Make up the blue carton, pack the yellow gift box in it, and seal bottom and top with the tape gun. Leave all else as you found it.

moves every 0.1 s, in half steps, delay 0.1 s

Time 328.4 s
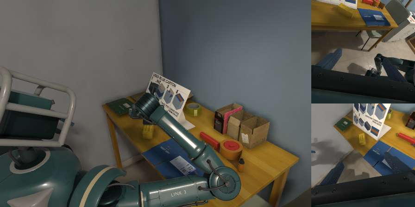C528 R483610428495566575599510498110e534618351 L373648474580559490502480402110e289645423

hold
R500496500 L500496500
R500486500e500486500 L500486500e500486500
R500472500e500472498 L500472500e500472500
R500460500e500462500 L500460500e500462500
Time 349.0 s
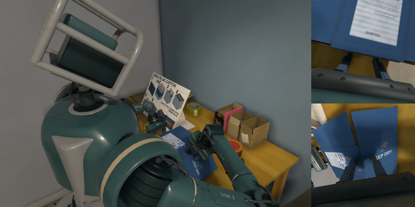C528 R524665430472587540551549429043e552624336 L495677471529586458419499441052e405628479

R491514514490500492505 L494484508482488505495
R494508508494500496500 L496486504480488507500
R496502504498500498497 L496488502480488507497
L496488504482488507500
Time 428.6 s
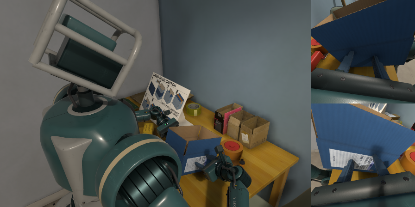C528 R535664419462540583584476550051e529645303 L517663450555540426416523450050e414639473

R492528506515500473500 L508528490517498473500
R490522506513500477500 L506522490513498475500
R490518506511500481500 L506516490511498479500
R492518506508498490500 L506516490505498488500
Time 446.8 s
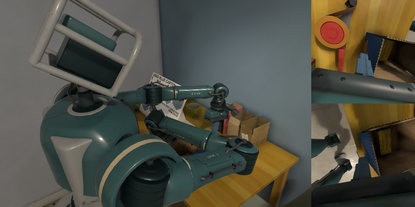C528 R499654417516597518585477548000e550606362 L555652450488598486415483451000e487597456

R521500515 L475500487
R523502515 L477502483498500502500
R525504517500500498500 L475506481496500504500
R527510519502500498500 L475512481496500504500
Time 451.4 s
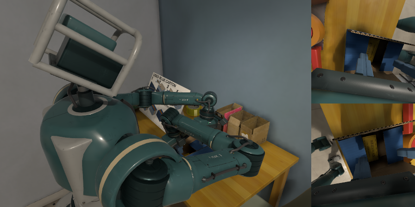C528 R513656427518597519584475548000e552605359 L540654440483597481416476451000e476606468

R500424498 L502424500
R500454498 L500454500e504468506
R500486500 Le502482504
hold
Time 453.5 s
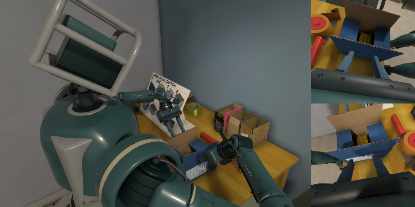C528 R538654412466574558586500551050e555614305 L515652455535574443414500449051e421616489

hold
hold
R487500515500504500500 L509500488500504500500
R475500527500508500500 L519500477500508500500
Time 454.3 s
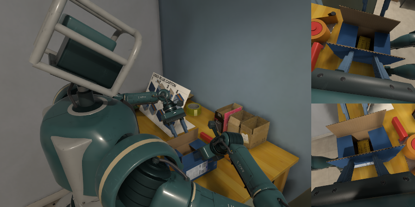C528 R533654419468574559588500548051e556616312 L519652449532575442412500452051e427618488

R487514525 L511512475
R485516527 L513516471
R483512531 L516514465
R482508537 L520508461
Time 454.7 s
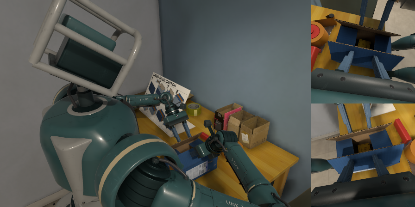C528 R530656424468575558588500548051e556618318 L522655444532575442413500452050e430620487

R482506535 L518506463
R487512525 L513512473
R491520516 L507520482
R494526510 L503526488
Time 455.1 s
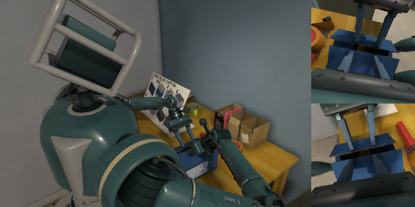C528 R527659429468574558587500548050e555620323 L525657439532575442412500452050e434621485

R496526504 L502526492
R498524502 L500526496
R500520500 L500522498
hold
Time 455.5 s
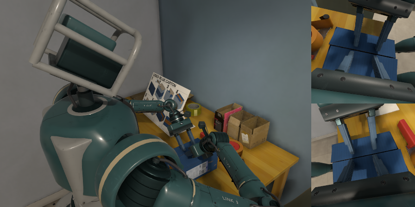C528 R527662430467574559588500548050e554622323 L526661438532574441412500452050e434623484

R502492496 L498492502
R504474492 L496472504
R509468482 L489466517
R517472469 L483472531
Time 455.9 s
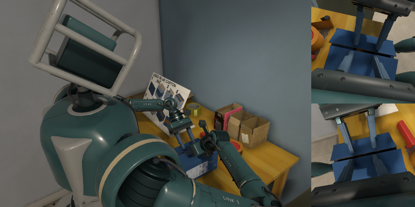C528 R527659429468574559588500548050e555621323 L525657439532574441412500452050e434622485

R524480457 L478480543
R526478455 L476480547
R522462457 L476462543
R518448463 L482446537
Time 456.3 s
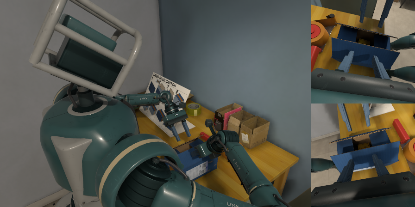C528 R533652419468574559588500548050e556616312 L519650449532574442412500452051e427617488

R511462479 L489462521
R504488494 L496488506
hold
hold
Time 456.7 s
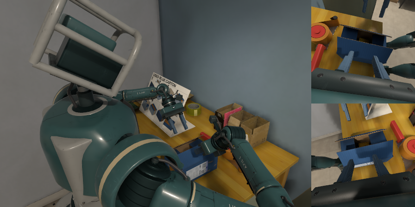C528 R534647417468574559588500548050e557613310 L518645452532574442412500452051e426615489

R491476486500500500510 L484476499500500500510
R481454473500500500520 L468452495500500500520
R477444467 L462442494
R479450469e505468476 L466448495
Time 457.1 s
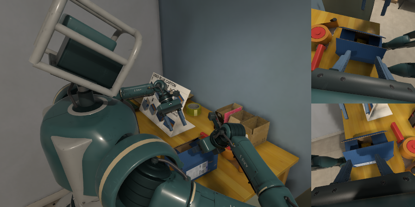C528 R532640413468574559588500548066e557611307 L513638451533574442413500452070e423612490

R487470483e503478486 L480470499
L494492498
L500500500
hold
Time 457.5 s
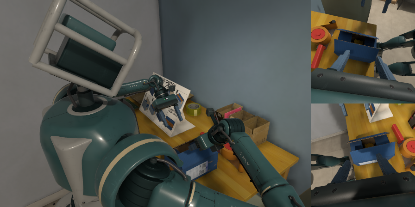C528 R530635410468574559588500548070e558607304 L510633450532575442412500452071e419609492

L500500500
hold
R500500500 B502500505
B506499519
R500500500 B512499537
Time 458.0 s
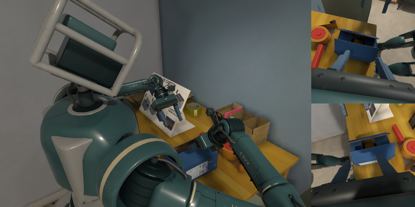C528 R529635411467574558587500549070e558607305 L509633451533575442413500451071e419609492

B516499550
B518499554
B516499550
B512499538
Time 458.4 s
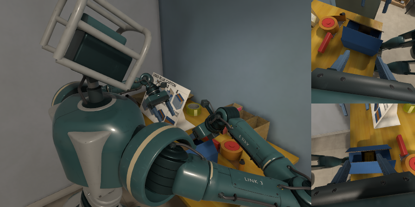C528 R527635429458574552578500563070e573607330 L500633466542574448422500437071e404609490

B506499519
hold
hold
hold
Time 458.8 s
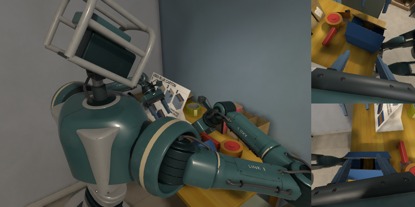C528 R526635432456574550575500566070e576607335 L498633468544574450425500434071e401609489

hold
R537502522494504496497
R576502543488508491494
R588502550485510489500
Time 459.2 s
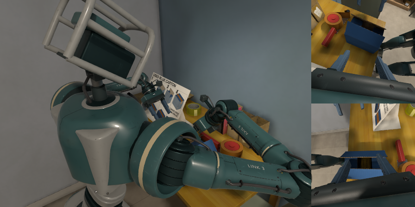C528 R532635435459577549577500564070e576606336 L498633468544575450425500434071e401609489

R588502550485510489491
R586502550485510489500
R584504548485510489497
R572516543488508491500
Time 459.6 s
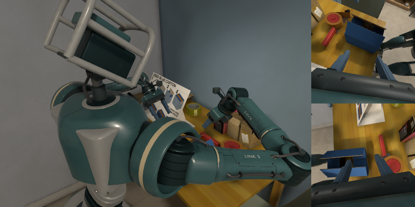C528 R551636446469585542581501558060e576603348 L498633468544575450425500434071e401609489

R556532540492506490500
R538550534494506492500
R523562529
R513572525498502498500
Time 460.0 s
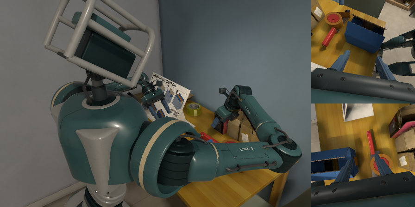C528 R562646455475589537584501555060e574604360 L498633468544575450425500434071e401609489

R509574526498502498500
R509576526
R509574526500502498500
R509574526500502496500
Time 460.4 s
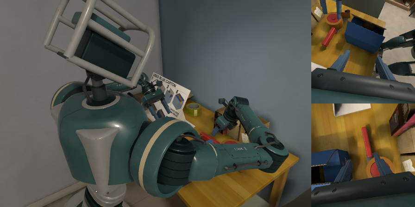C528 R564663461476590536584501554060e570610366 L498633468544575450425500434071e401609489

R509570524498502496500
R505542514
hold
hold
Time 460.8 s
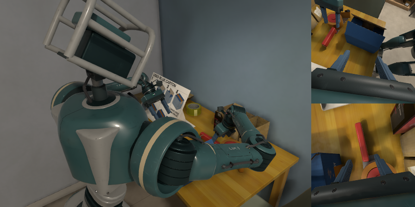C528 R565672464478591535585500553060e566613371 L498633468544575450425500434071e401609489

R502500500
hold
R498510504
R497526512
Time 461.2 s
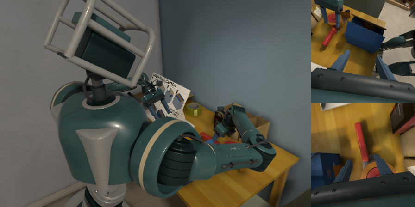C528 R565673464478591536585500553060e566614371 L498633468544574450425500434071e401609489

R495540516
R493546518
R495542516
R495534514
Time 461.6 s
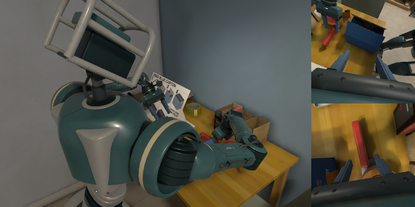C528 R564681468477591535585500553060e563616375 L498633468544575450425500434071e401609489

R495530512
R494528510
R496520506
R498508504
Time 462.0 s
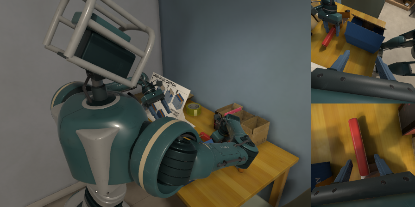C528 R563688470477591535585500553060e558619380 L498633468544575450425500434071e401609489

hold
R500498500500498500500
R500498500500498500460
R500500500500500500460
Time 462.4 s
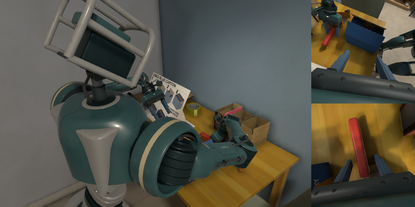C528 R563688470477591535584500554055e558619380 L498633468544574450425500434071e401609489

R500500500500500500460
R500500500500500500460
R500500500500500500463
hold
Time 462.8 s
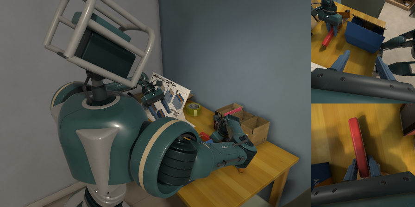C528 R563688470477591535584500554022e558619380 L498633468544574450425500434071e401609489

hold
hold
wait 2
R500484500
R500464500
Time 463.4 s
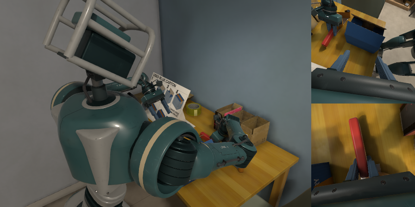C528 R563688470477591535584501554022e558619380 L498633468544574450425500434071e401609489

R502436502
R500416500
R500408500
R500412498
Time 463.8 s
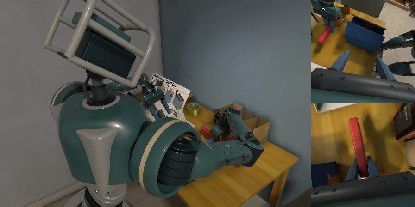C528 R563676470477590536584500554022e562614378 L498633468544574450425500434071e401609489

R504412494
R508408492504500502500
R512404489523498511500
R515400487541494520500
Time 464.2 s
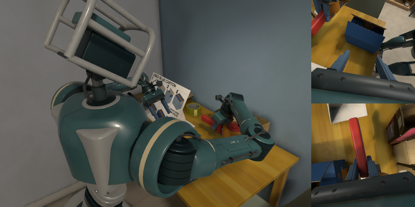C528 R564654470475589539584499554022e569606371 L498633468544574450425500434071e401609489

R523396481549492524500
R527392477551492526500
R527392477551494526500
R527396475551494524500
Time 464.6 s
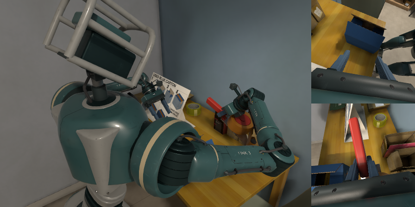C528 R569631465458561567582495557022e573610356 L498633468544574450425500434071e401609489

R527404473551494524500
R527414471551494526500
R529426471551494526500
R531436471553494524500
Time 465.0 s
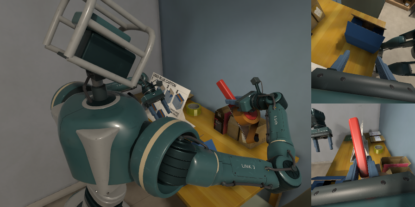C528 R574613460447527580581489557022e572615350 L498633468544574450425500434071e401609489

R531442469553494526500
R529444467551494526500
R528442465551494524500
R529446467549494522500
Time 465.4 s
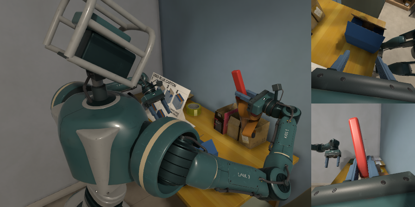C528 R581600453443483580582483555022e567624352 L498633468544574450425500434071e401609489

R517468479531496515500
hold
hold
hold
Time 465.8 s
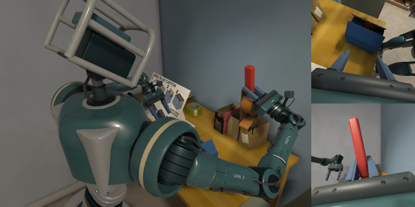C528 R585593449444459572583480552022e564627356 L498633468544575450425500434071e401609489

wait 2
R498496500
hold
R498496500
hold
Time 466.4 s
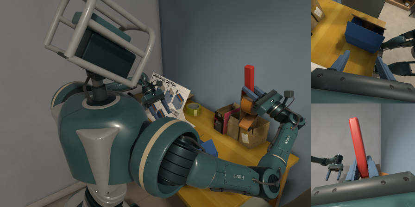C528 R585592449444459572583480552022e564627356 L498633468544574450425500434071e401609489

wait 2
B497504498
B491511496
B485519494
B481525492
